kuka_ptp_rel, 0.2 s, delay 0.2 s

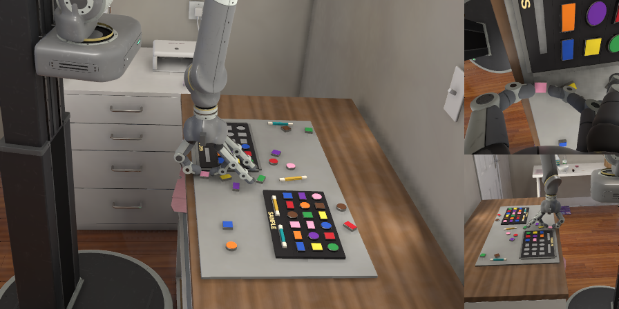R joints -2 47 -12 139 -43 -15 42, 383 -57 18, 6 0 -100, 100 2 6, 21, tips 0 -24 158, 30 124 158, 0 21 160, -30 121 160. Torso joints 926. Base. Camera 517 -1406 899, -4 86 -52, 99 10 8

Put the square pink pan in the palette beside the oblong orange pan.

GRIP(11.7)
SET_thumb({thumb_x 0.0, thumb_y 0.1, thumb_z -0.3})
SET_middle({middle_x 0.0, middle_y -1.3, middle_z 0.0})
